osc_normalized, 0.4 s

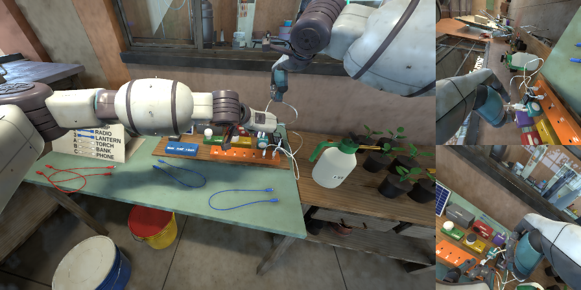R 794 -118 324, 0 0 -100, 100 0 0, 0, tips 24 46 133, 29 63 135, 9 56 79. L 759 -77 213, 72 -4 -69, -4 99 -10, 11, tips 21 -36 153, 24 -81 155, 8 -54 93. Base. Camera 231 12 576, 75 10 -66, 14 -99 0

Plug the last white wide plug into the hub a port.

[-0.001, -0.003, 0.001, 0.000, 0.000, 0.000, 1.00, 0.000, 0.000, 0.000, 0.000, 0.000, 0.000, 0.000, 0.000, 0.000, 0.115, -0.061, -0.106, 0.128, -0.010, -0.004, 0.82, 0.000, 0.000, 0.000, 0.000, 0.000, 0.000, 0.000, 0.000, 0.000, 0.000, 0.000, 0.000]
